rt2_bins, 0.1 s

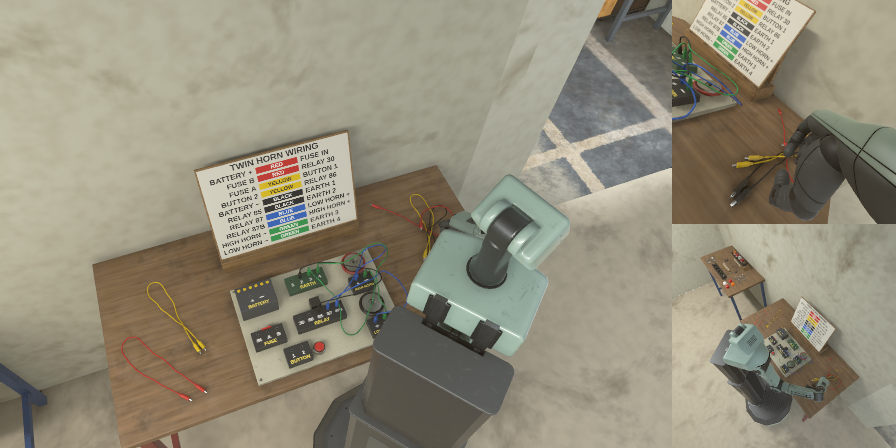R 502 127 100, -6 15 -99, 37 92 11, 12, tips 22 35 128, 24 78 130, 8 53 89, -13 48 80. Base. Camera -502 11 1574, 49 26 -83, 51 -86 3

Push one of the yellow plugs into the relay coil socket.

0 125 138 122 130 134 150 230 128 128 128 128 128 128 128 128 128 128 128 128 128 128 128
